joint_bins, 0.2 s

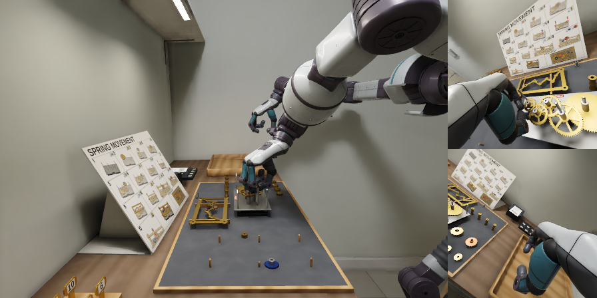R joints 84 88 -51 118 -106 61 -152, 640 -471 214, 0 -1 -100, 100 9 0, 19, tips 24 31 133, 25 86 135, 9 54 93. L joints 133 22 -122 111 57 -84 127, 718 29 83, 7 4 -100, -86 -51 -8, 0, tips 24 -43 133, 27 -68 136, 9 -55 81. Torso joints 427. Base. Camera 794 851 357, 3 -99 -16, -100 -2 -3

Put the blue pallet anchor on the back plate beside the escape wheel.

128 128 128 128 127 128 128 41 128 128 128 128 128 128 128 128 128 126 127 126 126 127 131 130 1 128 128 128 128 128 128 128 128 128 129 128 128 128
